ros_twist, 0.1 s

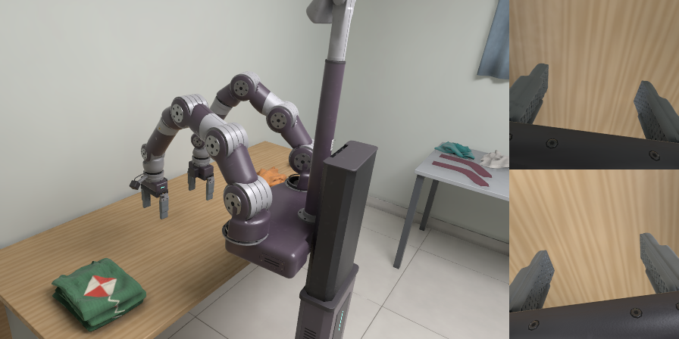R 454 -107 190, 1 0 -100, -98 18 -1, 94. L 497 98 188, 0 0 -100, 98 -19 0, 94. Base. Camera -408 992 920, 45 -79 -41, -85 -52 7

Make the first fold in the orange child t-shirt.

right_twist: {linear: {x: 0.000, y: 0.000, z: 0.000}, angular: {x: 0.00, y: 0.00, z: 0.00}}
right_gripper: {position: 0.094}
left_twist: {linear: {x: 0.000, y: 0.000, z: 0.000}, angular: {x: 0.00, y: 0.00, z: 0.00}}
left_gripper: {position: 0.094}
cmd_vel: {linear: {x: 0.000, y: -0.327}, angular: {z: -0.02}}
